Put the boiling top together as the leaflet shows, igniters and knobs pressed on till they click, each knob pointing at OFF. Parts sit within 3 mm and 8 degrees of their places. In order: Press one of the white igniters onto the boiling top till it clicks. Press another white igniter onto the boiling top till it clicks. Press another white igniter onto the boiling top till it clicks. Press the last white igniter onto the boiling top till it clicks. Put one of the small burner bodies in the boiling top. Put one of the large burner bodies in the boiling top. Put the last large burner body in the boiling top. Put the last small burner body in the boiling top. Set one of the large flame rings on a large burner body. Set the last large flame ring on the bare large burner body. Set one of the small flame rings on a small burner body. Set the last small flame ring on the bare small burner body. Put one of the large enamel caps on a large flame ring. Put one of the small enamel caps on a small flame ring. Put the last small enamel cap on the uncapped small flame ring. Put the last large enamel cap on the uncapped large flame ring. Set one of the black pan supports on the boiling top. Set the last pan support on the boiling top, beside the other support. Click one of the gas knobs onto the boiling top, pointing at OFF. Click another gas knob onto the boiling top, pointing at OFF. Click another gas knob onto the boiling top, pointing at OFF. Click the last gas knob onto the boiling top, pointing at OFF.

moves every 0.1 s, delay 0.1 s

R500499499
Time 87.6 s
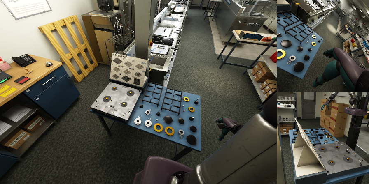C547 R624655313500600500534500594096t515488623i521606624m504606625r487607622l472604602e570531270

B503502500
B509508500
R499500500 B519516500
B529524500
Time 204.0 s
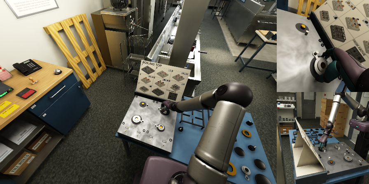C547 R559697374501600500473500596067t515505625i524587626m506588625r490543555l478542550e585567308

R514480487t500496500r500499505l500499504
R527484475m500501500r500499503l501498504
R541491464r499501504l500499504
R547495457l501499504
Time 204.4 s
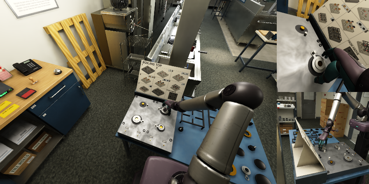C547 R564691369501600500473500596080t514499625i524594626m506594625r490541561l479539555e592563300

R551498454r500501503
R552499453500499501500r500500502
R552500453l500500501
R552500454r500499501
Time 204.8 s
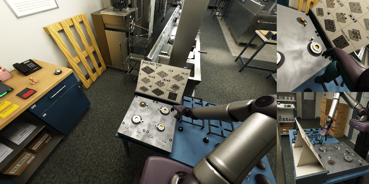C547 R581690355500600500472500596080t514499625i524594626m506594625r490541564l479539559e611565281

R551500454500499500500r500499501
R551500454
R551500454500499500500r500499501
R551500454500499500500
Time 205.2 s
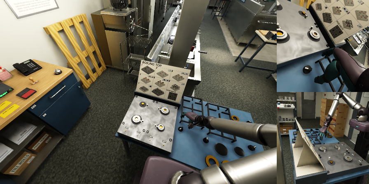C547 R598690340500600500471500596080t514499625i524594626m506594625r490540565l479539559e625572255

R551500454500499500500
R551500453500499500500
R551499453500499500500
R551499453500499500500
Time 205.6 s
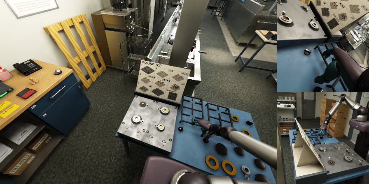C547 R616691324500600500470500595080t514499625i524594626m506594625r490540566l479539559e629585228

R550499454500499500500
R550500454500499500500
R550501455
R550501454500499500500
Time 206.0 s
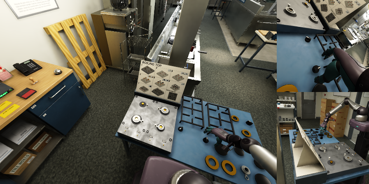C547 R634691309500600501469500595080t514499625i524594626m506594625r490540566l479539559e626594209

R550502455e490523471
R551502454499498500500e491523476
R550504454
R550505454
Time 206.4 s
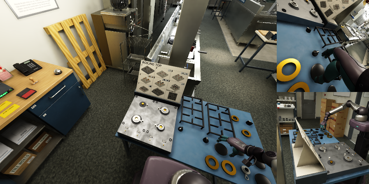C547 R651691294500600501467500595080t514499625i524594626m506594625r490540566l479539559e623602200

R550507455500499500500
R549510456
R547516458
R542522463
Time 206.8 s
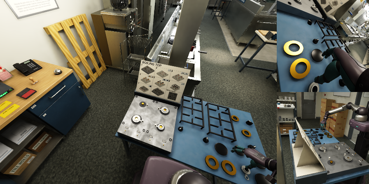C547 R668694279500600501466499594080t514499625i524594626m506594625r490540566l479539559e623609199

R529526474e505528508
R515526485
R504518495
R501508499
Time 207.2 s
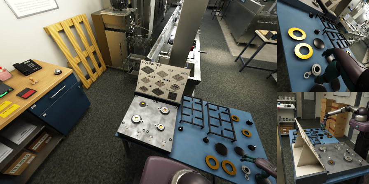C547 R678702270499600501466499594080t514499625i524594626m506594625r490540566l479539559e624616201

hold
hold
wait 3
R498499501
R497499501
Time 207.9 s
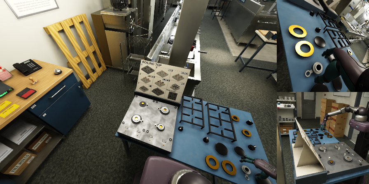C547 R678703270500600500466500594080t514499625i524594626m506594625r490540566l479539559e624616201

hold
hold
hold
R500504500
R501509499
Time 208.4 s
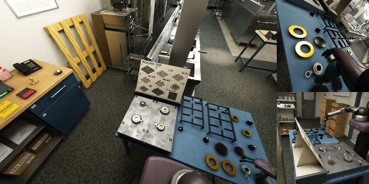C547 R678703271500600500466500594080t514499625i524594626m506594625r490540566l479539559e624616201

R501515499
R501519498
R501518499
R500516499
